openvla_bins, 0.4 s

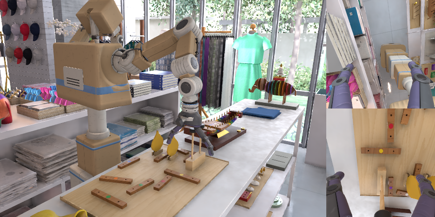R 95 148 988, 0 96 27, -82 -15 55, 126, tips 0 -90 136, 0 89 137. L -303 -221 1797, -1 97 25, 72 18 -67, 126, tips 0 75 146, 0 -74 147. Base. Camera 498, 1 -97 -25

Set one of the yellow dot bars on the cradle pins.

111 166 111 138 127 121 255 128 128 128 128 128 128 128 128 128 128 128 128 255 128 128 128 128 128 128 128 128 128
